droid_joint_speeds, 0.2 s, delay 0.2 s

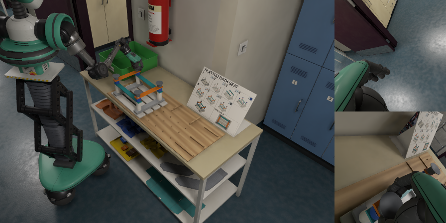R joints 4 26 10 94 -12 -100 87, 379 -515 171, 1 0 -100, -19 -98 0, 29, tips 16 24 124, 24 69 125, 7 68 124, -10 43 56, -22 42 51. L joints 28 121 -54 138 58 -26 54, 331 379 330, -1 0 -100, -100 -1 1, 96, tips 15 12 123, 21 -106 124, 4 -106 125, -13 -107 122, -28 -104 102. Torso joints 420. Base. Camera -1294 -976 1220, 76 10 -65, 15 -99 2

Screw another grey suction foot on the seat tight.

[0.05, -0.01, -0.01, -0.06, 0.00, 0.00, 0.01, 0.64, -0.001, -0.011, 0.002, 0.001, 0.014, 0.001, 0.000, 0.014, 0.001, 0.000, 0.000, 0.000, 0.000, 0.000, 0.000, -0.02, -0.04, 0.03, -0.03, 0.02, -0.02, -0.02, 0.00, 0.000, 0.000, 0.000, 0.000, 0.000, 0.000, 0.000, 0.000, 0.000, 0.000, 0.000, 0.000, 0.000, 0.000, 0.000, 0.000, 0.000, 0.000, 0.00]
